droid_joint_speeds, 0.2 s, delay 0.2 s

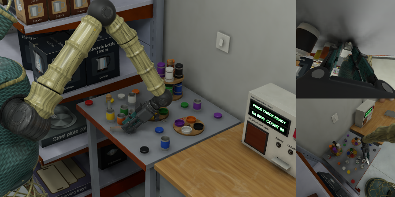R joints 134 -4 -22 113 39 -74 0, 548 -259 31, -47 53 -70, -74 -67 0, 30. Torso joints 564. Base. Camera -626 -1546 1223, 61 60 -51, 70 -71 1

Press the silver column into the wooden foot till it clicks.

[0.01, 0.00, -0.03, 0.06, 0.15, 0.02, 0.06, 0.77, 0.003, 0.000, 0.000, 0.00]
